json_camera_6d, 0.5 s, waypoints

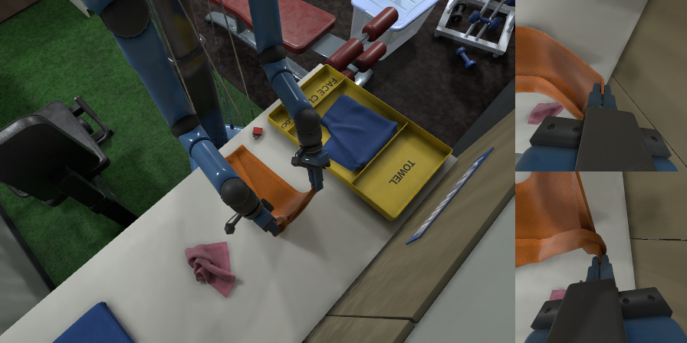R 51 180 993, 50 56 66, 55 38 -74, 5. L 196 47 1048, 21 88 42, 62 22 -76, 7. Base. Camera 1206, -4 -41 -91
{"right": {"position": [0.051, 0.180, 0.993], "rotation": [0.665, -0.737, 0.120, 0.554, 0.380, -0.741], "gripper": 0.005}, "left": {"position": [0.196, 0.047, 1.048], "rotation": [0.759, -0.418, 0.499, 0.617, 0.218, -0.756], "gripper": 0.007}, "base": [0.000, 0.000, 0.000]}

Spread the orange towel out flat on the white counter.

{"right": {"position": [0.051, 0.181, 0.992], "rotation": [0.667, -0.735, 0.120, 0.555, 0.383, -0.739], "gripper": 0.000}, "left": {"position": [0.197, 0.047, 1.047], "rotation": [0.757, -0.417, 0.502, 0.620, 0.217, -0.754], "gripper": 0.008}, "base": [0.000, 0.000, 0.000]}
